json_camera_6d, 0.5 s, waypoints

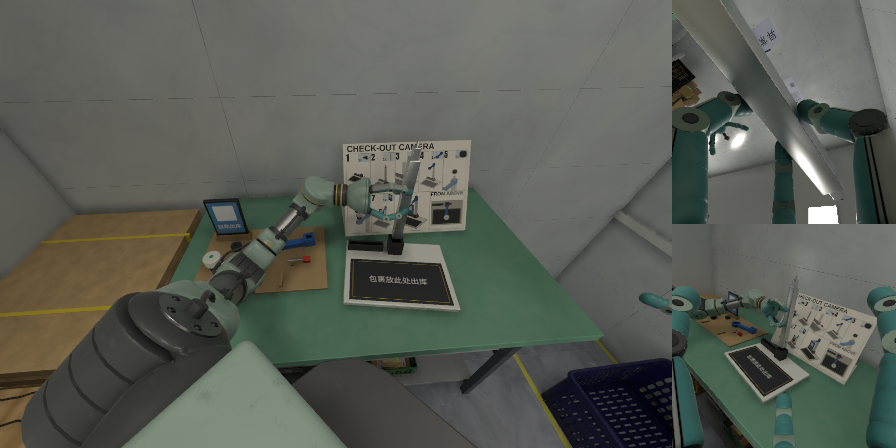R 466 63 306, -70 -53 47, 64 -19 74, 142, tips 0 -82 147, 71 41 147, -71 41 147. L 178 -69 653, 100 5 -7, 8 -66 75, 41, tips 0 21 146, 28 -16 146, -28 -16 147. Base. Head 41 41. Camera 597, 0 -75 -66
{"right": {"position": [0.466, 0.063, 0.306], "rotation": [0.305, -0.827, -0.473, 0.643, -0.188, 0.743], "gripper": 0.142, "thumb": [0.000, -0.082, 0.147], "index": [0.071, 0.041, 0.147], "middle": [-0.071, 0.041, 0.147]}, "left": {"position": [0.178, -0.069, 0.653], "rotation": [0.006, 0.752, 0.659, 0.082, -0.657, 0.749], "gripper": 0.041, "thumb": [0.000, 0.021, 0.146], "index": [0.028, -0.016, 0.146], "middle": [-0.028, -0.016, 0.147]}, "base": [0.000, 0.000, 0.000], "head": [0.712, 0.719]}

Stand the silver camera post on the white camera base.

{"right": {"position": [0.466, 0.063, 0.305], "rotation": [0.305, -0.826, -0.473, 0.643, -0.188, 0.742], "gripper": 0.142, "thumb": [0.000, -0.082, 0.147], "index": [0.071, 0.041, 0.147], "middle": [-0.071, 0.041, 0.147]}, "left": {"position": [0.180, -0.056, 0.660], "rotation": [0.013, 0.753, 0.658, 0.082, -0.657, 0.749], "gripper": 0.026, "thumb": [0.000, 0.013, 0.142], "index": [0.026, -0.011, 0.145], "middle": [-0.027, -0.011, 0.146]}, "base": [0.000, 0.000, 0.000], "head": [0.710, 0.719]}
